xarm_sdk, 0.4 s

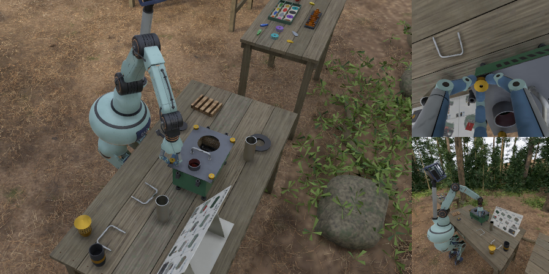R 364 -282 191, -2 0 -100, 75 66 -1, 21, tips 0 -17 146, 17 10 146, -17 10 146. Base. Camera 955 -1328 1575, -27 65 -71, 90 42 5
arm.set_servo_cartesian([363.6, -282.2, 190.7, -179.3, -0.8, 131.6])
arm.set_gripper_position(126)
arm.move_thumb(0.0, -16.7, 146.5)
arm.move_index(17.1, 9.6, 145.7)
arm.move_middle(-16.5, 9.8, 146.2)
base.move(0.0, 0.0, 0.0)

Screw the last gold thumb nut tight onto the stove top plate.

arm.set_servo_cartesian([362.9, -279.2, 190.6, -179.3, -0.7, 79.1])
arm.set_gripper_position(38)
arm.move_thumb(0.0, -7.4, 142.4)
arm.move_index(6.5, 4.3, 140.7)
arm.move_middle(-4.3, 2.8, 140.2)
